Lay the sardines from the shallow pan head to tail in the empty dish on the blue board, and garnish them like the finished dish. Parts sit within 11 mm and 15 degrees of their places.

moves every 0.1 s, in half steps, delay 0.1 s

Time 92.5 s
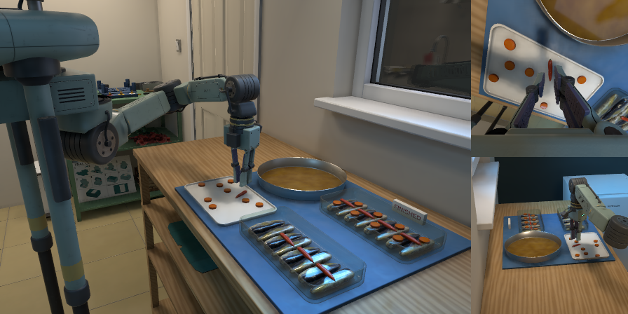C519 R504595479500600500580500441017e446551546

R502528501
R502534501
R500532500
R500526500
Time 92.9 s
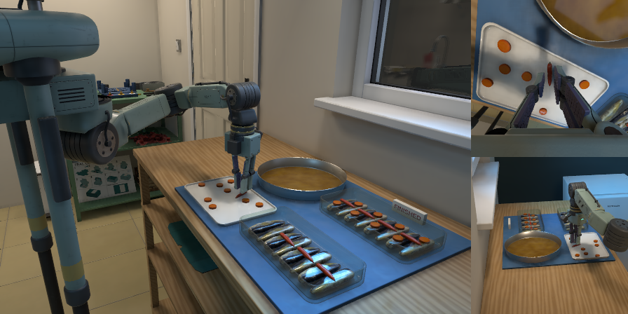C519 R505600479500600500580500441017e447553546

R500518500e498502501
R500512500500500500492
hold
R500502500
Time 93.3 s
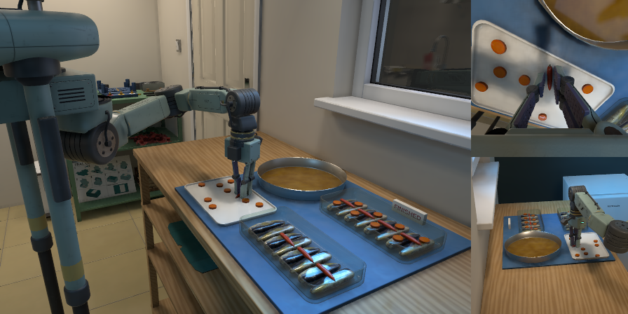C519 R505604479500600500580500441013e446555547

hold
R500500500
R500490500
R501476498500498500500
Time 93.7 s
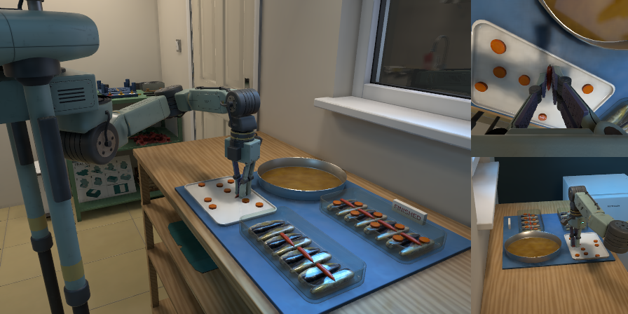C519 R505604479500600500580500441009e446555547

R503454490500486500500
R508438477500470500500
R516442450500456500500e538446469
R524462428500446500500e554444455
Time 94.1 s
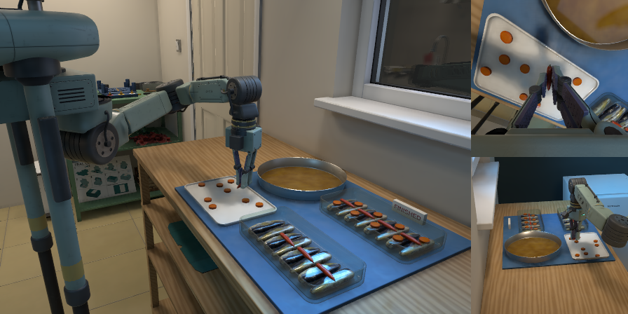C519 R506594476500600500588500452009e448550545

R529480413500440500500
R529492411500440500500
R527500410500442500500
R530500409498442499500e560470436
